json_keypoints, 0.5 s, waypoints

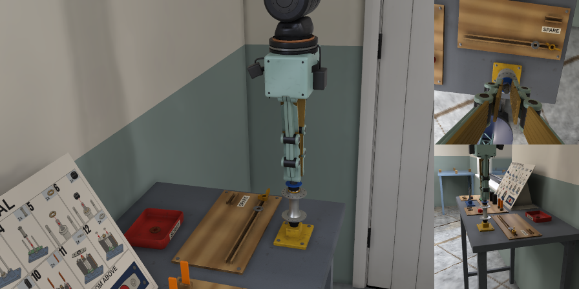R 763 -93 163, 0 0 -100, -2 -100 0, 16. Camera 548 861 612, 34 -86 -37, -94 -35 -6
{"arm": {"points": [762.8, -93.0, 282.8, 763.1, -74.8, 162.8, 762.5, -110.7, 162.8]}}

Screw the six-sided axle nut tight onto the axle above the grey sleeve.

{"arm": {"points": [762.7, -92.9, 282.9, 773.4, -83.4, 163.0, 752.4, -102.3, 162.9]}}
